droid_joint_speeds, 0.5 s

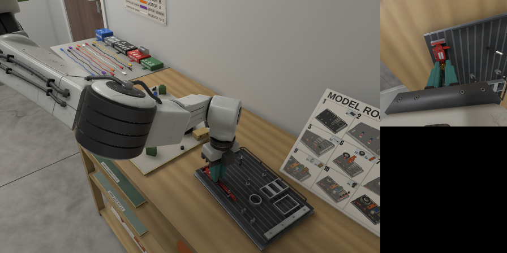R joints 84 88 -117 108 79 -66 129, 712 -319 54, -1 -1 -100, 98 -19 -1, 13. Torso joints 471. Base. Camera 270 -661 649, 55 58 -60, 74 -67 3

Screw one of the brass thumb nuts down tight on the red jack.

[0.04, -0.07, 0.07, 0.01, -0.06, -0.09, 1.10, 0.70, 0.000, 0.000, 0.000, 0.000]
